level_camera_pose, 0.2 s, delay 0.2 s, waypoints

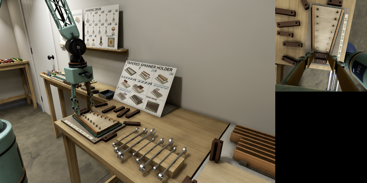R -305 418 870, 0 100 0, -66 0 -75, 63. Base. Camera 481, 0 34 94, 100 1 0
R424605467500600500434500425063 B500500500

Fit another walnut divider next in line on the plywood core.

R424603467500600500434501425071
